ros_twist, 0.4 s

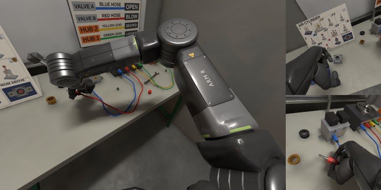R 588 -23 56, 13 33 -94, 70 -70 -14, 4, tips 18 33 106, 18 59 108, 7 45 63, -10 43 56, -22 41 51. L 407 302 237, 5 -31 -95, -99 -17 0, 17, tips 17 -25 106, 17 -70 108, 7 -43 74, -10 -40 66, -22 -39 60. Base. Head -33 36. Camera 158 -46 432, 56 -44 -70, -54 -84 10

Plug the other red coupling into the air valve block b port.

right_twist: {linear: {x: 0.046, y: -0.118, z: 0.006}, angular: {x: 0.23, y: 0.17, z: -0.63}}
right_gripper: {position: 0.000}
right_thumb: {thumb_x: 0.000, thumb_y: 0.000, thumb_z: 0.000}
right_index: {index_x: 0.000, index_y: 0.000, index_z: 0.000}
right_middle: {middle_x: 0.000, middle_y: 0.000, middle_z: 0.000}
right_ring: {ring_x: 0.000, ring_y: 0.000, ring_z: 0.000}
right_little: {little_x: 0.000, little_y: 0.000, little_z: 0.000}
left_twist: {linear: {x: 0.000, y: 0.000, z: 0.000}, angular: {x: 0.00, y: 0.00, z: 0.00}}
left_gripper: {position: 0.017}
left_thumb: {thumb_x: 0.000, thumb_y: 0.000, thumb_z: 0.000}
left_index: {index_x: 0.000, index_y: 0.000, index_z: 0.000}
left_middle: {middle_x: 0.000, middle_y: 0.000, middle_z: 0.000}
left_ring: {ring_x: 0.000, ring_y: 0.000, ring_z: 0.000}
left_little: {little_x: 0.000, little_y: 0.000, little_z: 0.000}
cmd_vel: {linear: {x: 0.000, y: 0.000}, angular: {z: 0.000}}
head: {pan: 0.00, tilt: 0.00}
